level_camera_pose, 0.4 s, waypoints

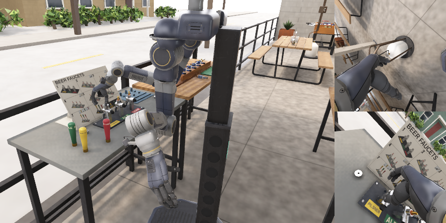R -363 542 1269, 0 100 0, -95 0 31, 48, tips 15 15 124, 24 78 125, 6 79 125, -10 40 66, -21 40 60. L 33 544 609, 69 69 23, 22 -50 84, 96, tips 15 12 123, 21 -106 124, 4 -106 125, -13 -107 122, -28 -104 102. Base. Camera 682, 1 42 91, 100 -3 0
R409635567500600500405500531048t500500500i500500500m500500500r500500500l500500500 L508636402569569523522450584096t500500500i500500500m500500500r500500500l500500500 B500500500

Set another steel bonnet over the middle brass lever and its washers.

R399649549501600500401501487049 L508636402569569523522451584096
